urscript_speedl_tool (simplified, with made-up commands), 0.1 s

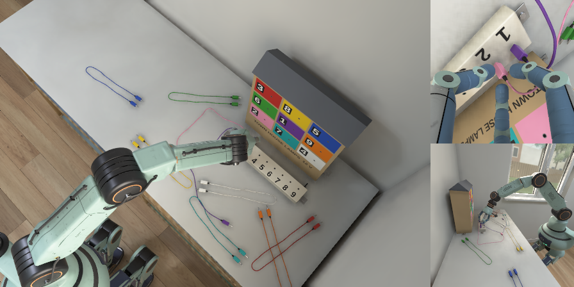R 113 1222 514, 19 87 46, 34 -50 80, 22, tips 0 -19 147, 17 9 147, -17 9 147. Base. Camera 1284, 1 92 38, 100 -1 0

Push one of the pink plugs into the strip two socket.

speedl(in_tool([0.000, 0.003, -0.003, 0.62, -0.02, 0.07]), a=5)
rq_move(216)
set_thumb([0.000, 0.000, 0.000])
set_index([0.000, 0.000, 0.000])
set_middle([0.000, 0.000, 0.000])
set_base([0.000, 0.000, 0.00])
